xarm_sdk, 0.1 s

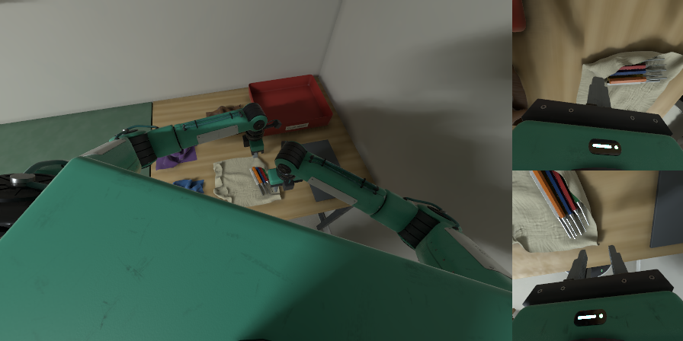R 424 20 92, 0 0 -100, 49 -87 0, 40. L 546 166 63, -7 -3 -100, -86 -50 7, 0. Base. Head 18 62. Camera 117 21 779, 44 14 -88, 31 -95 0
right.set_servo_cartesian([424.0, 19.9, 92.5, 179.8, 0.0, 29.6])
right.set_gripper_position(310)
left.set_servo_cartesian([545.9, 165.5, 62.8, 175.7, 0.5, -60.1])
left.set_gripper_position(0)
base.move(0.0, 0.0, 0.0)
head.move(18.0, 62.0)

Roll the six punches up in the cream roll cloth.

right.set_servo_cartesian([423.9, 19.9, 92.6, 179.8, 0.0, 29.5])
left.set_servo_cartesian([539.5, 167.8, 43.8, 177.7, 0.5, -60.1])
left.set_gripper_position(1)
head.move(17.9, 62.0)
